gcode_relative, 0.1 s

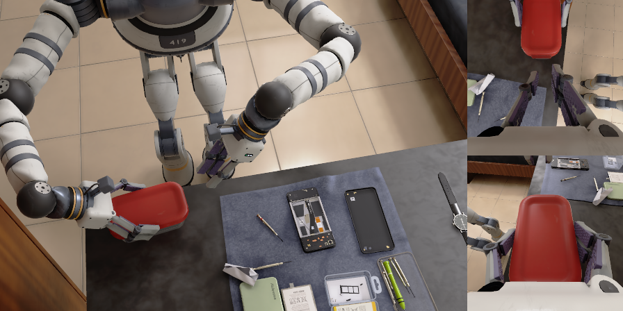R 544 -126 65, -9 77 -64, 99 12 0, 97. L 513 25 114, 8 -57 -82, -99 -14 0, 24. Camera 1072 2 1035, -54 7 -84, 17 98 -3

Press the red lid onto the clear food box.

T1 G91 G1 X13.0 Y-1.8 Z1.6 A0.0 B0.0 C-2.9 S80.1
